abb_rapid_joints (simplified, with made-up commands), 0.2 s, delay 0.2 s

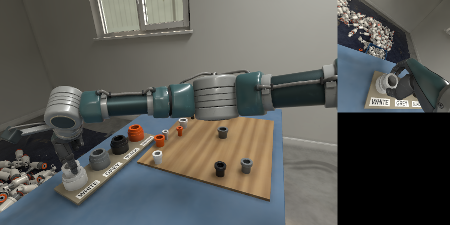R joints 75 24 -65 49 35 -74 60, 772 -237 79, 0 0 -100, 81 -58 0, 40, tips 15 18 125, 24 73 125, 6 72 125, -10 42 56, -22 42 51. Torso joints 635. Base. Camera 376 125 406, 23 -89 -40, -97 -22 -9
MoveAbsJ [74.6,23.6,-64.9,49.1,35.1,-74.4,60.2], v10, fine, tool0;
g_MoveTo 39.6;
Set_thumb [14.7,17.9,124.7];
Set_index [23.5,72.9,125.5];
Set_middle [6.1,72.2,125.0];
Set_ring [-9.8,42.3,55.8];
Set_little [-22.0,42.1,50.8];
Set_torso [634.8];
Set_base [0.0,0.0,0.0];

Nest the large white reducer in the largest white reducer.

MoveAbsJ [73.6,23.4,-64.9,48.7,34.5,-73.3,60.7], v20, fine, tool0;
g_MoveTo 42.8;
Set_thumb [14.5,15.6,124.8];
Set_index [23.4,74.0,125.5];
Set_middle [6.1,73.4,125.1];
Set_ring [-9.8,42.4,55.8];
Set_little [-21.3,41.3,51.4];
Set_base [-0.1,0.0,0.0];
